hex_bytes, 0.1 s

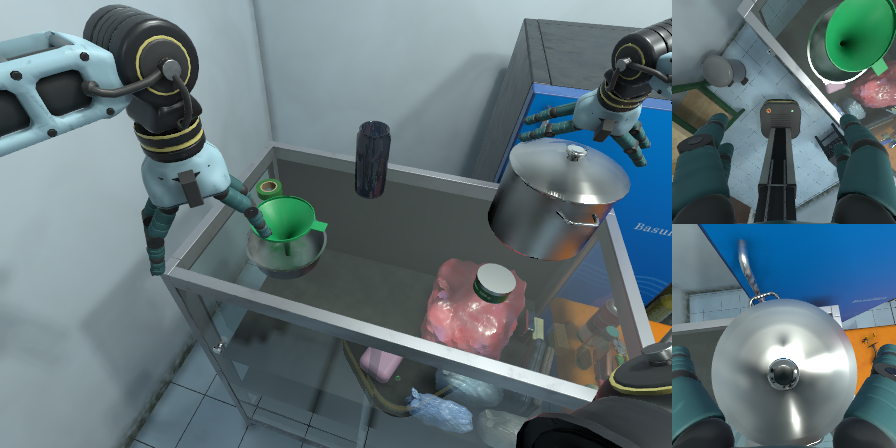R 446 365 567, 19 89 42, 91 1 -42, 112, tips 19 -94 113, 19 94 113, -19 94 113, -19 -93 114. L -160 334 307, 0 100 0, 89 0 45, 112, tips 19 66 131, 19 -66 131, -19 -66 131, -19 66 131. Camera 575, 0 71 70, 100 0 0

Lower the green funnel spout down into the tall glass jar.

7F67B27A380080080000080085582F8007AF8388007A983080084B832800800800800800800000800800800800800800800800800800800800
